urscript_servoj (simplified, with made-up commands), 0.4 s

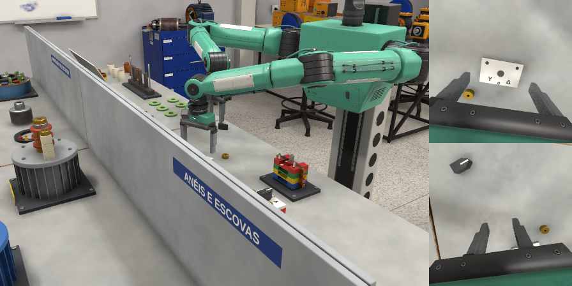R joints 99 57 -104 121 -89 82 -124, 492 -259 101, 0 0 -100, -12 99 0, 43. L joints 94 -14 -110 50 -73 76 76, 645 -179 57, 1 0 -100, 24 -97 0, 110. Torso joints 567. Base. Camera 1447 793 622, -61 -68 -40, -74 67 1
right: servoj([1.7347, 0.9944, -1.8090, 2.1049, -1.5486, 1.4347, -2.1634])
right: rq_move(154)
left: servoj([1.6482, -0.2526, -1.9285, 0.8752, -1.2727, 1.3293, 1.3265])
left: rq_move(1)
set_torso([0.567])
set_base([0.000, 0.000, 0.0000])

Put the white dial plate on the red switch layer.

right: servoj([1.7343, 0.9933, -1.8087, 2.1045, -1.5486, 1.4346, -2.1625])
left: servoj([1.6441, -0.2520, -1.9309, 0.8754, -1.2749, 1.3257, 1.3265])
left: rq_move(0)
set_base([0.000, 0.000, -0.0001])
